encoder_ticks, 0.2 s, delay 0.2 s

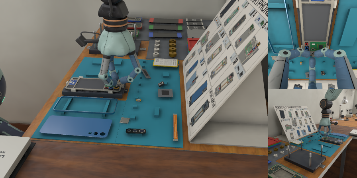R joints 7 21 111 3 36 -70, 429 -52 28, 0 0 -100, 49 87 0, 13, tips 0 -15 133, 13 7 133, -12 7 133. Torso joints 155. Base. Camera 559 -768 399, -11 87 -47, 99 12 0
2125,2288,3312,2077,2463,1257,13,0,-15,133,13,7,133,-12,7,133,155,0,0,2048

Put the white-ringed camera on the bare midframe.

2127,2299,3294,2084,2505,1335,13,0,-14,133,13,7,133,-13,7,133,155,0,0,2048
